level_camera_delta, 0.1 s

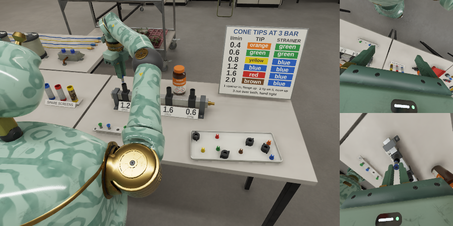R -227 501 826, -1 100 0, 54 0 84, 15. L -482 303 513, 0 100 1, -100 0 5, 110. Base. Camera 674, -2 66 75, 100 4 0

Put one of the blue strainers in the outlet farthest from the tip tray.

R502514501500500500497 L500500500 B500500500
